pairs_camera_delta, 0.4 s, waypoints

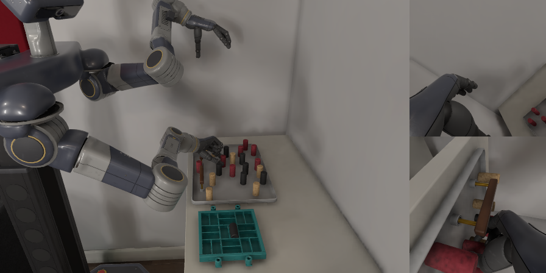R 65 94 1101, 79 61 13, 20 -45 87, 8, tips 15 31 125, 15 65 125, 6 43 74, -10 40 66, -22 39 59. L 30 -319 1041, 33 80 50, -94 24 24, 96, tips 15 12 123, 21 -106 124, 4 -106 125, -13 -107 122, -28 -104 102. Base. Camera 1471, -2 -89 -45

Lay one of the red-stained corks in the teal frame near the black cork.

R: position x=+0 y=-9 z=-5 grip=-8 thumb thumb_x=+1 thumb_y=+7 thumb_z=-2 index index_x=+1 index_y=-6 index_z=-2 middle middle_x=+0 middle_y=+0 middle_z=-5 ring ring_x=+0 ring_y=+0 ring_z=-5 little little_x=+1 little_y=+1 little_z=-3 | L: position x=+0 y=+0 z=+0 | base forward=+0 left=+0 turn_left=+0.0
